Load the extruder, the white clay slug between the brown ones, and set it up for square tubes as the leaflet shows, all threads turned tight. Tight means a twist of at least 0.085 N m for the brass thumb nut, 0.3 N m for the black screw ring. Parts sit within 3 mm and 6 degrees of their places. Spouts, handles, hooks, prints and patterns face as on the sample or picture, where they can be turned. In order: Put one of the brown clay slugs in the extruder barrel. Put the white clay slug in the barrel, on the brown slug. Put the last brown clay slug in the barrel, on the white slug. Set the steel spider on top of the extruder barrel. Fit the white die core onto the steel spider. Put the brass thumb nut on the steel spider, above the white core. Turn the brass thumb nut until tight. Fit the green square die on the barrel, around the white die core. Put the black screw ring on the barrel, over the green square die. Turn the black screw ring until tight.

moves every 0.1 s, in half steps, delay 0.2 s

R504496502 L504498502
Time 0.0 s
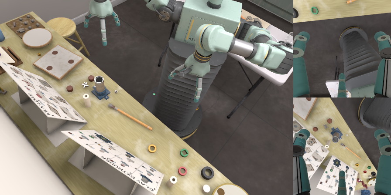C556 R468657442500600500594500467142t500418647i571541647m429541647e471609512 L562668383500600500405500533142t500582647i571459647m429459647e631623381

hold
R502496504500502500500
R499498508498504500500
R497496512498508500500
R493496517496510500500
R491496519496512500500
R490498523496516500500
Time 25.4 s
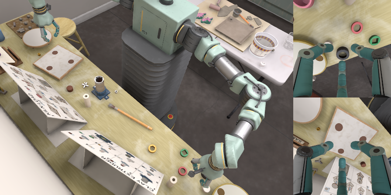C556 R388704481500600500582500443045t500469647i526515647m474515647e411648548 L583722302500600501423499563045t500530646i526485646m474485646e619657362

L529532478
L513518489
L506506498
hold
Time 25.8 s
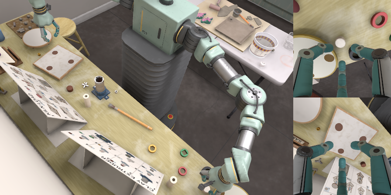C556 R388705481500600500582500443045t500469647i526515647m474515647e411648548 L591729296500600500422500563045t500530646i526485646m474485646e616660361

hold
hold
hold
L498496504
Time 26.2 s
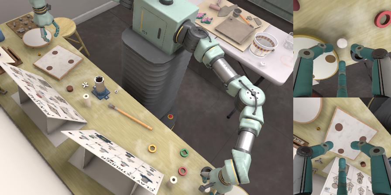C556 R388704481500600500582500443045t500469647i526515647m474515647e411648548 L591730295501600500422501563045t500530646i526485646m474485646e616660361

hold
L498496504
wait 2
L498516504
L498538504500500502500
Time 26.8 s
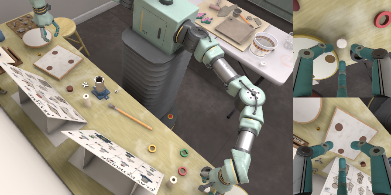C556 R388705481500600500582500443045t500469647i526515647m474515647e411648548 L591730296501600500422501563045t500530646i526485646m474485646e616660361

L498556504
L500558502t500496500i497502500m503502500
L500548502t500495500i496502500m504502500
L500536504
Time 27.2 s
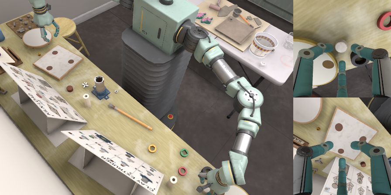C556 R388705481500600500582500443045t500469647i526515647m474515647e411648548 L591738296500600500422500563044t500530646i526485646m474485646e615663360

L500518504500500500500t500495500i496502500m504502500
Lt500495500i496502500m504502500
L500498502t500495500i496502500m504502500
Lt500495500i496502500m504502500
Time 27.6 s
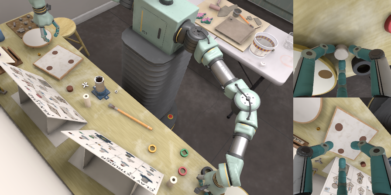C556 R388705481500600500582500443045t500469647i526515647m474515647e411648548 L591743296500600500422500563032t500523646i521487646m479487646e614665360

Lt500498499i498502499m502502499
L500494502t500496498i495504497m505504497
L500478502t500497498
L498458504i495503498m505503498
L491440515m505502498
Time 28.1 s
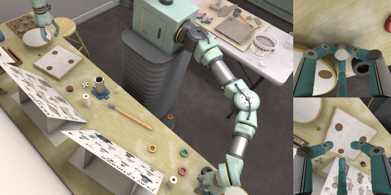C556 R388705481500600500582500443045t500469647i526515647m474515647e411648548 L591742296500600500422500563029t500522647i520489646m480489646e614665360

L478434526
L453436547
L434442565
L415452582
